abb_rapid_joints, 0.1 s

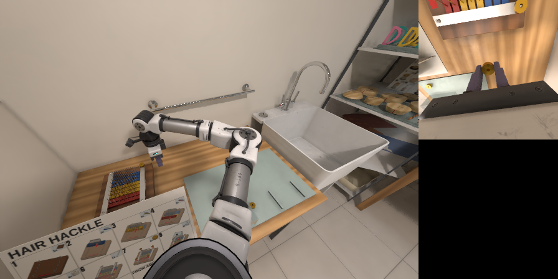R joints 36 92 -87 105 93 -93 -36, 711 137 906, 0 0 -100, 97 25 0, 26. Torso joints 617. Base. Camera 253 -15 1417, 74 -14 -66, -18 -98 0
MoveAbsJ [36.4,91.7,-86.6,105.4,92.7,-93.0,-35.6], vmax, fine, tool0;
g_MoveTo 25.9;
Set_torso [617.5];
Set_base [0.0,0.0,0.0];

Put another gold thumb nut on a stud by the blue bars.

MoveAbsJ [30.1,91.4,-87.2,101.6,91.6,-92.4,-49.4], vmax, fine, tool0;
g_MoveTo 0.3;
Set_torso [622.1];
Set_base [-0.1,-0.1,0.0];
